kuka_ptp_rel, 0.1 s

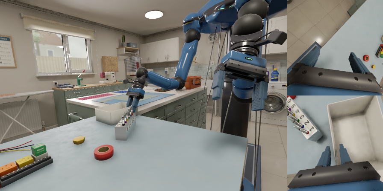R joints -16 19 93 8 -83 164, 616 -30 53, 42 27 -87, 54 -84 0, 30. L joints 34 10 131 1 -111 -144, 442 459 175, 42 27 -87, 87 -39 30, 94. Torso joints 727. Camera 775 722 256, -30 -94 -17, -95 31 -4

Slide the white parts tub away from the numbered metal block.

R: GRIP(0.0)
